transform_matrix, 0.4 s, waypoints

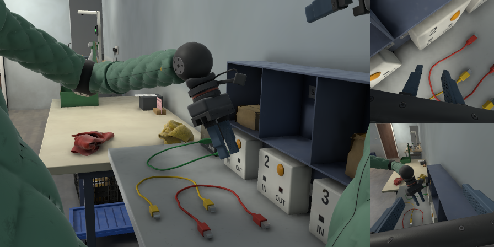R 603 -312 374, 34 93 -16, 93 -31 20, 110. L 626 -2 93, 22 -39 -89, -88 -48 -1, 37. Camera 174 -656 327, 46 86 -22, 89 -46 1
right matrix: -0.131 0.931 0.341 0.603 0.219 -0.309 0.926 -0.312 0.967 0.196 -0.164 0.374; gripper: 0.110
left matrix: 0.427 -0.876 0.223 0.626 -0.784 -0.481 -0.392 -0.002 0.451 -0.007 -0.893 0.093; gripper: 0.037

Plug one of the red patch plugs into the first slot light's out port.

right matrix: -0.131 0.931 0.341 0.603 0.220 -0.308 0.925 -0.312 0.967 0.196 -0.165 0.374
left matrix: 0.033 -0.999 0.022 0.607 -0.894 -0.039 -0.447 -0.082 0.447 -0.005 -0.894 0.088
